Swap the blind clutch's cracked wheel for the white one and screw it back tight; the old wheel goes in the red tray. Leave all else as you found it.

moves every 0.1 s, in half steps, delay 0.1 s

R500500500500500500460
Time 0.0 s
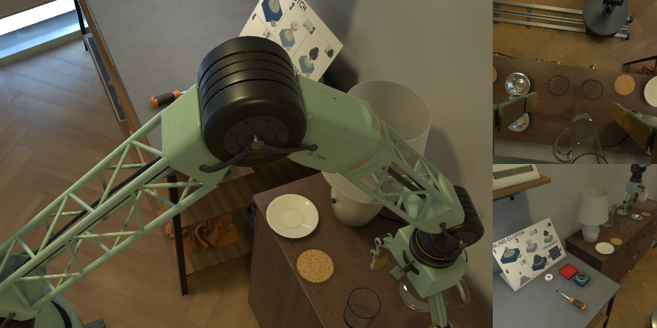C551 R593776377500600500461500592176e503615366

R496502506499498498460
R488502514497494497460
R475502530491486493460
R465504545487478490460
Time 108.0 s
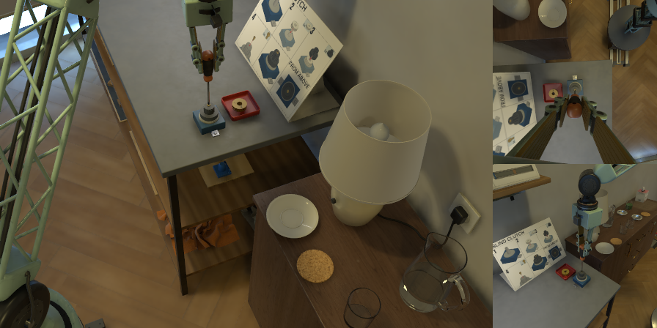C551 R481753542500600504400500492031e437609446

R498506501500580500500
R499506503501580502500
R499506503501582502500
R498506501501582502500
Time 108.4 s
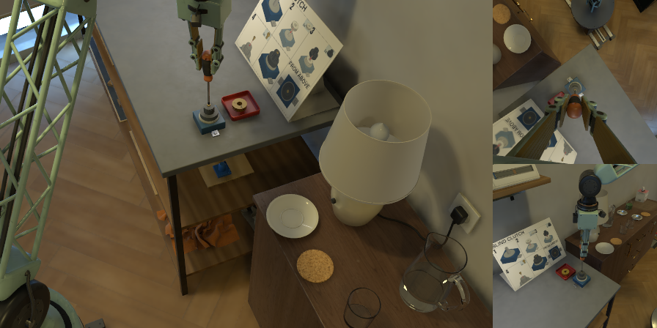C551 R480753542502600503409500542031e437609446

R498506501500580500500
R499506503500580500500
R499506503500580500500
R499506503500580500500
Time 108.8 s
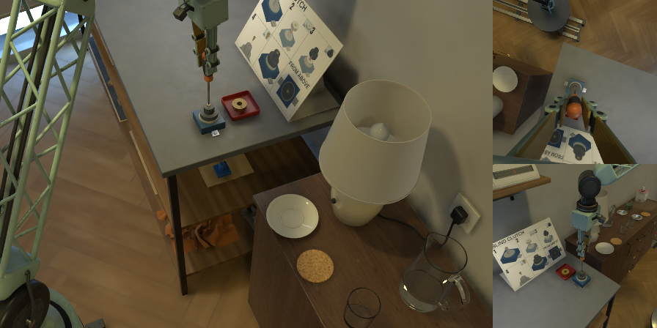C551 R480753542504600502448500586031e436610447

R499506503502580499500
R501506502502582499500
R502506504503582501500
R502506504501582502500
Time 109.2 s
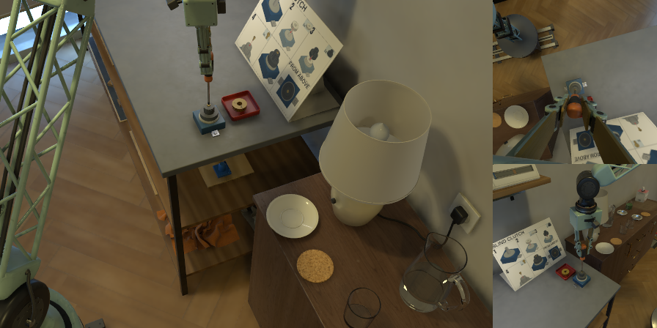C551 R479753543505600500505500600031e435611449

R502506504500584500500
R501506502502584499500
R503506501502584499500
R505506502503584501500
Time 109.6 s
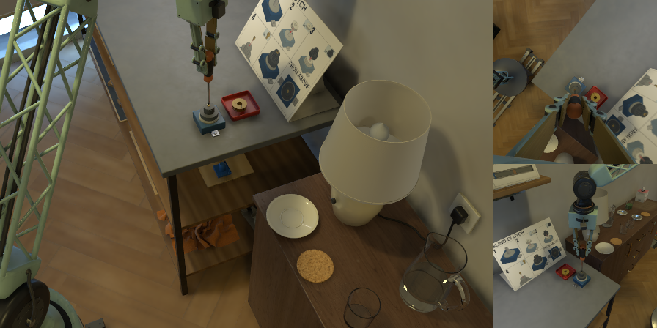C551 R479753543504600497567500574031e436612451

R505506502501586502500
R503508501502588499500
R503508501501588497500
R503508501499588498500
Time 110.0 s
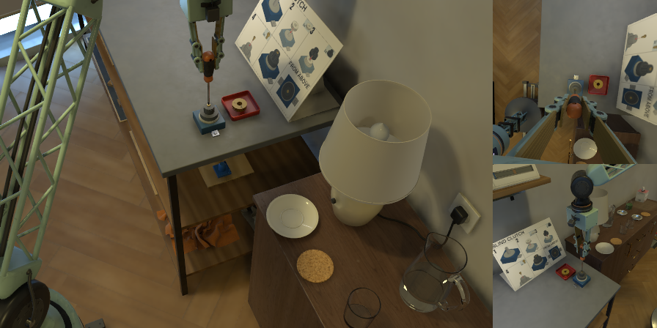C551 R480753544501600496598500521031e438614451

R504504500500574500500
R502494499500542500500
R500486500501500497500
R498486501501456497500
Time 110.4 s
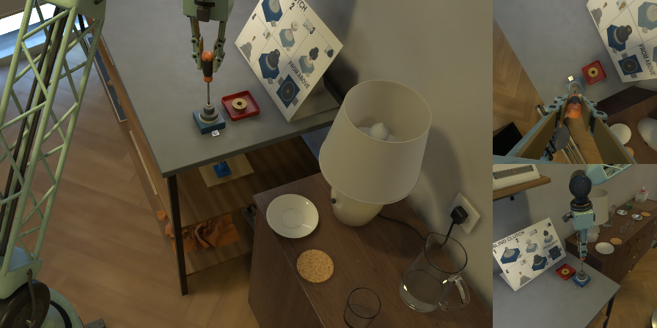C551 R481753544499600496598500479031e438614451

R498494501499428498500
R497500499500418500500
R497500499498416501500
R497498499500416500500
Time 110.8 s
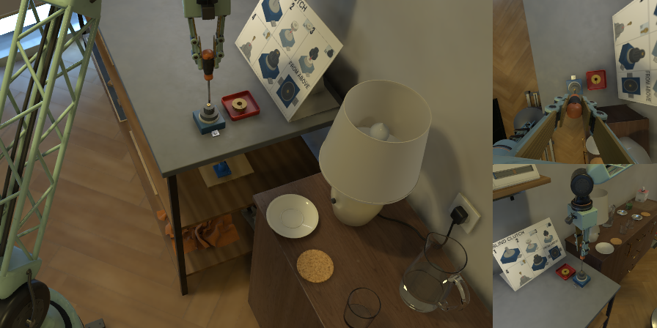C551 R480752544501600496597499523031e437613451

R498500501500418500500
R499500498500418500500
R498500496500416500500
R498500496500418500500
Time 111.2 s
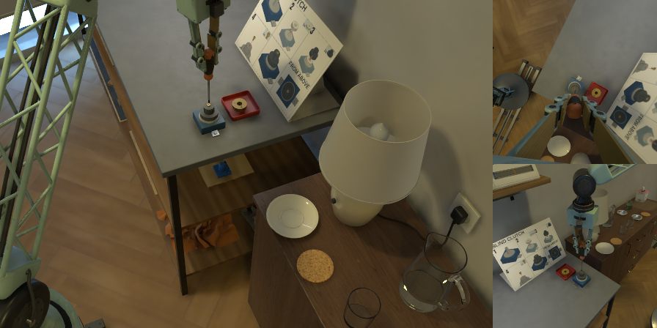C551 R480752544503600498560500580031e436611449

R499498498500418500500
R499498498498420501500
R501498497500420500500
R501500497500420500500
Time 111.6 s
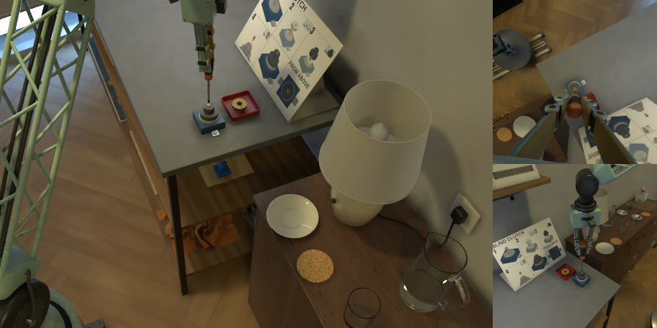C551 R479752543504600500511500599031e435610448

R500500496500420500500
R501500497500420500500
R501498497500418500500
R502500499500420500500
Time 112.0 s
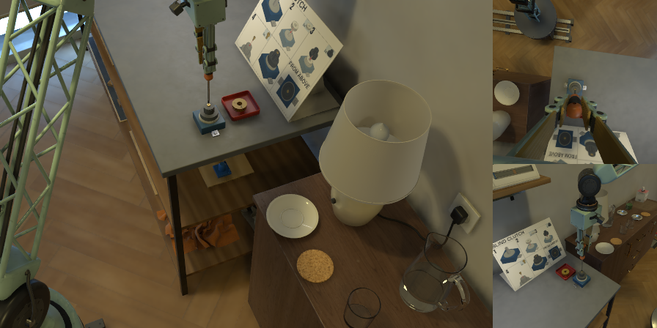C551 R480752542504600502453500588031e435609446

R502500499500420500500
R502500499500422500500
R501500497500422500500
R502500499500422500500
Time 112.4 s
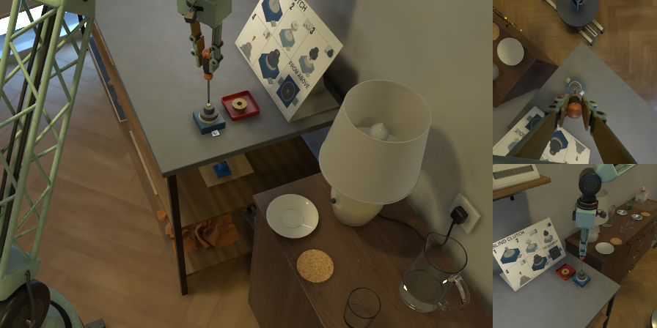C551 R480751542502600504409500540031e437608445

R504500498500420500500
R504500498500420500500
R503500501500420500500
R503498501500420500500
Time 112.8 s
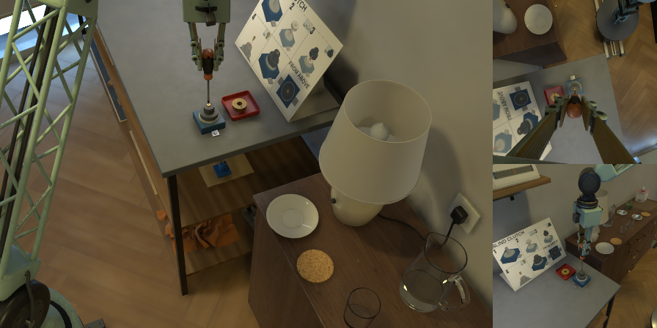C551 R481752542499600504400500490031e438609445

R503500501500420500500
R503500501500418500500
R502500504500418500500
R501498502500420500500
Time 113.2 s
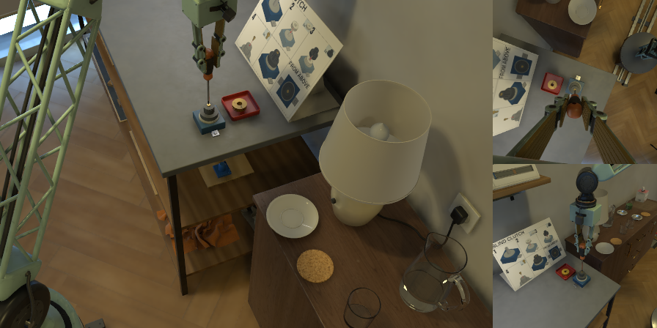C551 R481752542497600503424500436031e439610446

R501498502500420500500
R501500502500418500500
R502500504500434500500
R501500502500466500500
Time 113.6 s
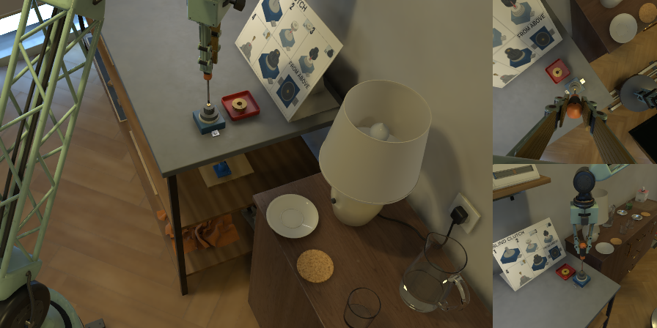C551 R481751543496600500480500402031e440612448

R500500500
hold
hold
R500502500
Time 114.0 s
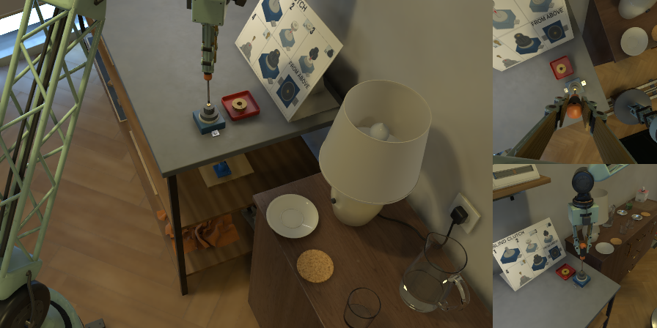C551 R481752543496600500488500401031e440612448

R500504500501500502500
R500512500
R501514497501504502500
R499512498500534500500
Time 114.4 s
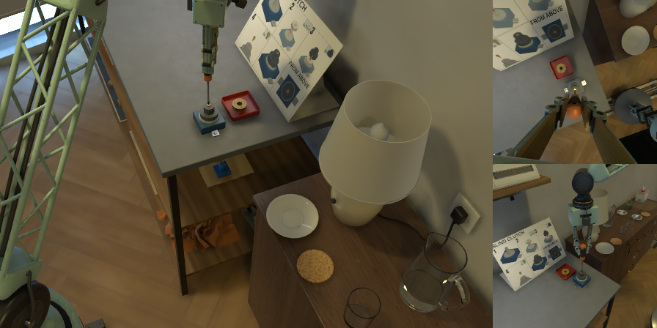C551 R482753543495600501488500401031e441612449

R499506498500566500500
R499506498500580500500
R499506498500580500500
R497506499500582500500
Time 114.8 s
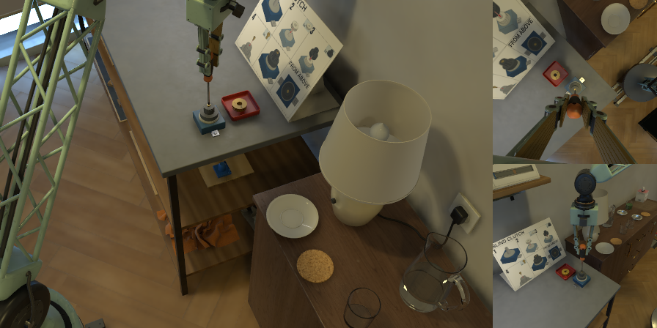C551 R481753542496600503439500421031e440611447

R497506499500582500500
R498506501500580500500
R498506501501580502500
R498506501501578502500
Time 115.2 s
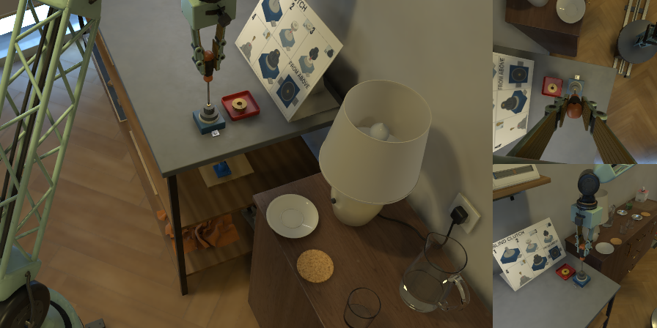C551 R481753542499600505405500468031e438609446

R497506499500578500500
R496506500500578500500
R498506501500578500500
R499506503501578502500
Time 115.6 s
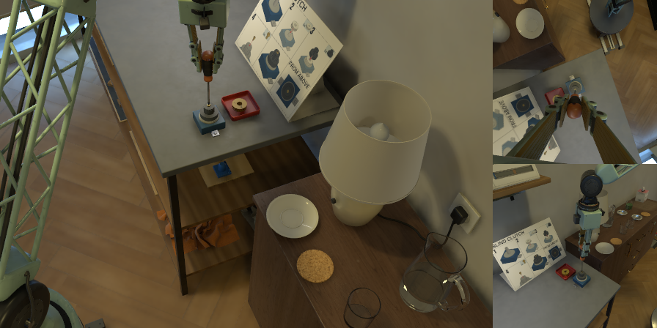C551 R480753542502600505403501524031e436608445

R498506501501578502500
R498506501501578502500
R499506503501578502500
R499506503501578502500
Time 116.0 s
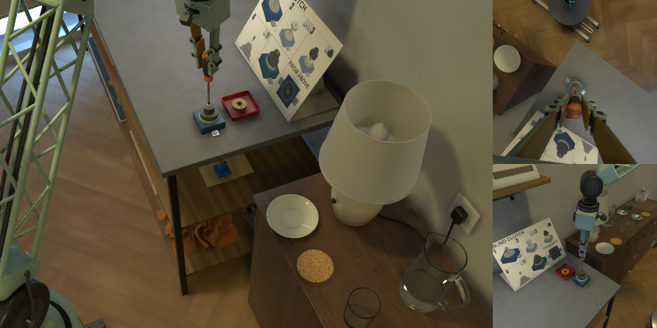C551 R480753542504600504427500568031e436609446

R497506503500578500500
R497506503500578500500
R499506503500580500500
R501506502503580501500
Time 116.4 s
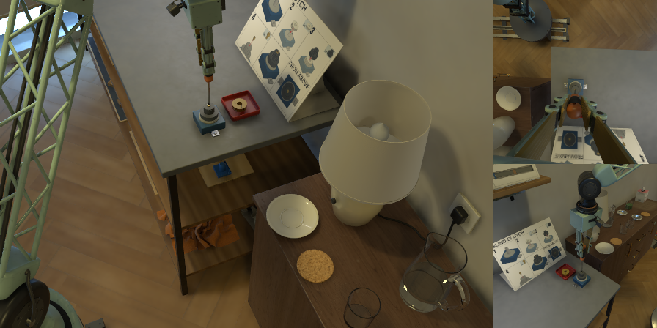C551 R479753543506600500482501598031e435610448

R502506504503582501500
R502506504503582501500
R502506504500582500500
R501506502502584499500
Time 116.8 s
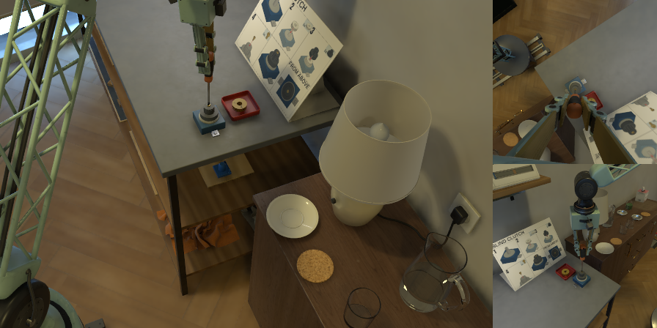C551 R479754543505600497541501591031e435612451

R503506503502584499500
R503506503502584499500
R503506503502584499500
R503506501502586499500
